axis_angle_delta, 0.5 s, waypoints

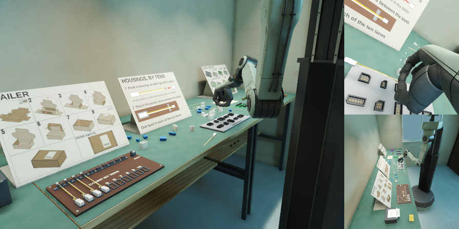R 74 -503 877, 1 -5 -100, 50 -87 5, 0, tips 24 49 128, 28 63 130, 8 53 78, -13 50 69. Base. Camera 427 632 1157, -7 -96 -26, -100 8 -2

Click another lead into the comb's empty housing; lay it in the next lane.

position: 11.6 9.1 0.0; rotation: -0.01 -0.04 1.00 27.7; thumb: 0.1 1.1 -0.6; index: 0.0 -1.0 -0.6; middle: 0.0 0.1 -0.3; ring: 0.0 0.1 -0.1
base: 0.0 0.0 0.0
